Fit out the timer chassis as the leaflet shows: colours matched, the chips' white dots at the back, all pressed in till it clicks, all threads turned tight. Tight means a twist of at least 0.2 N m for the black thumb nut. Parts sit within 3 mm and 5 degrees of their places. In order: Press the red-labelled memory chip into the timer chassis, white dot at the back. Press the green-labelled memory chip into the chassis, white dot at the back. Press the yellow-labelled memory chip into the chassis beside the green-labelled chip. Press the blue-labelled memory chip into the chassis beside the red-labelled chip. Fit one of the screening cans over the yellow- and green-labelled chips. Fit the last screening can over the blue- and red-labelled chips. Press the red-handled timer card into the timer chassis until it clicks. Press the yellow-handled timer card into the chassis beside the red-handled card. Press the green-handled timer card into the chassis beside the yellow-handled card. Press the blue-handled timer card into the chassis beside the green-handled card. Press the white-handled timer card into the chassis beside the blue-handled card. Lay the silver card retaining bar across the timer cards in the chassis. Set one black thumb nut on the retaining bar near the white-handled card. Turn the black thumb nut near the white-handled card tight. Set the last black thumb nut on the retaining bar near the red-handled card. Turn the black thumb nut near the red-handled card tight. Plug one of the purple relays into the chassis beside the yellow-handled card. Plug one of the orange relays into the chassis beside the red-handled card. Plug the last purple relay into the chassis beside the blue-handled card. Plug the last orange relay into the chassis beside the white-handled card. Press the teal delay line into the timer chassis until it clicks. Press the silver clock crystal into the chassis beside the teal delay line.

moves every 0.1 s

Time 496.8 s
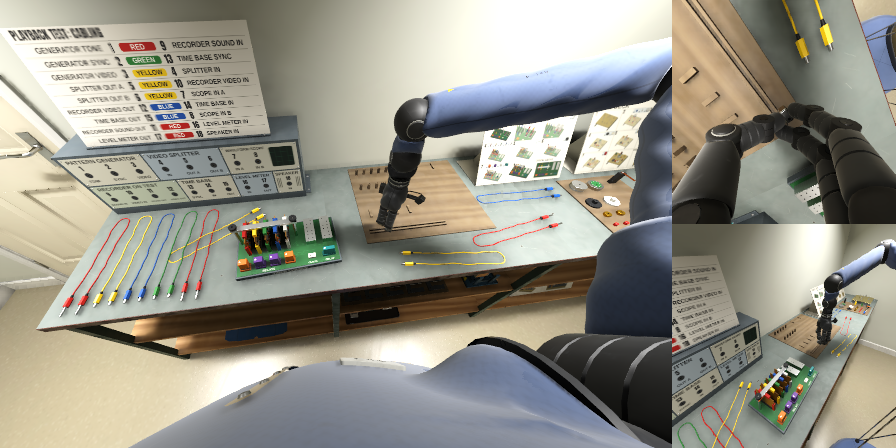C552 R542654369501600501452501412000t500490674i515513679m485499673e642531349 E493552

R436494478499498501500e450495534
R437495478500498501500e448497532
R437495477500498500500e442498532
R436494477500498500500t500528483i500464480e440499530
R437494478500498501500e440498524
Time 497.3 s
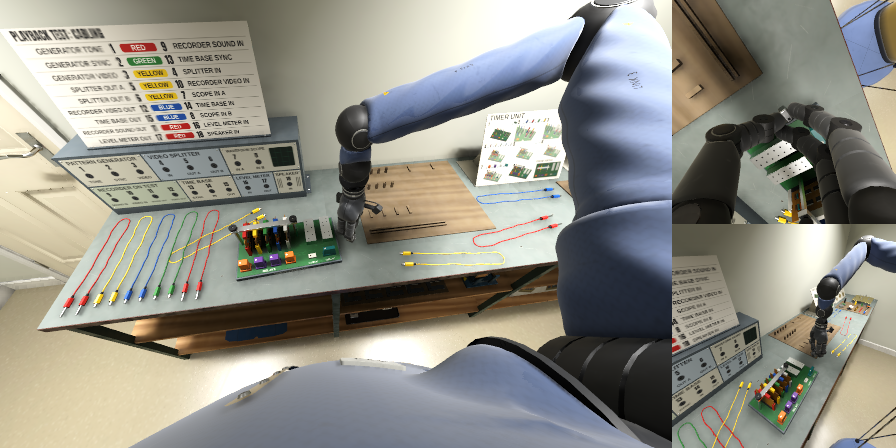C552 R509652358501600501455501411000t500490674i515513679m485499673e611528367 E493552

R438495478500498501500e439497521
R442495479e436482515
R448497481499499501500e441481510
R457503484e452494507
R467510487500499501500
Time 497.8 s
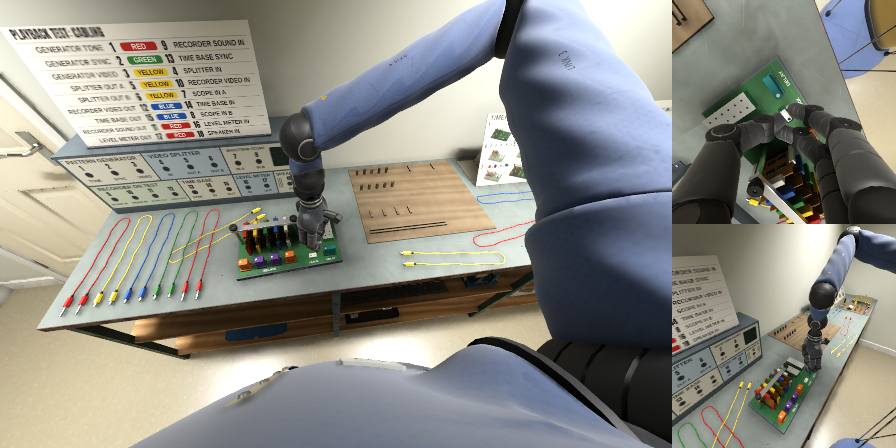C552 R483652349501600500457500410000t500490674i515513679m485499673e579521376 E493552

R479515492
R489517496
R495515498500500500500
R498511498
R499506499
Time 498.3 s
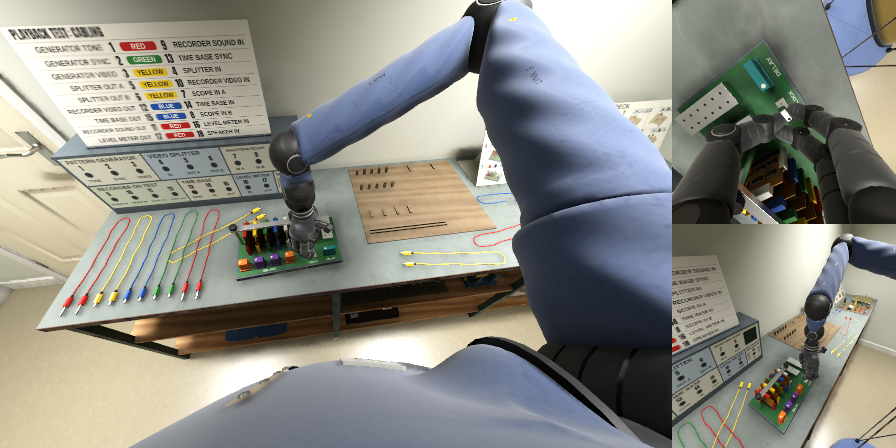C552 R478659347500600500457500410000t500490674i515513679m485499673e570528378 E493552

R499502499
Rt500528484i500463479
R500500499
hold
hold
hold
